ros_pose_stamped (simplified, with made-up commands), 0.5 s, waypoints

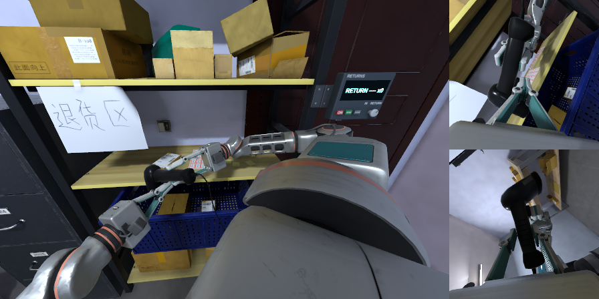R 423 -350 149, 37 93 -7, -35 7 -93, 39. L 453 -331 98, 13 -99 0, -34 -4 -94, 0. Camera 93 -80 434, 43 -78 -45, -88 -48 0
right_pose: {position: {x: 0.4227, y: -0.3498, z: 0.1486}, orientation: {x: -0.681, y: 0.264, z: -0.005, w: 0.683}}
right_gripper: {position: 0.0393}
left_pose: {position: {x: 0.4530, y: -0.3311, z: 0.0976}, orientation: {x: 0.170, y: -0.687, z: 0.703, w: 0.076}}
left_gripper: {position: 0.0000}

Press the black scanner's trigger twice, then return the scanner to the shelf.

right_pose: {position: {x: 0.4223, y: -0.3495, z: 0.1486}, orientation: {x: -0.681, y: 0.264, z: -0.005, w: 0.683}}
right_gripper: {position: 0.0296}
left_pose: {position: {x: 0.4629, y: -0.3308, z: 0.1240}, orientation: {x: 0.170, y: -0.686, z: 0.703, w: 0.075}}
left_gripper: {position: 0.0002}
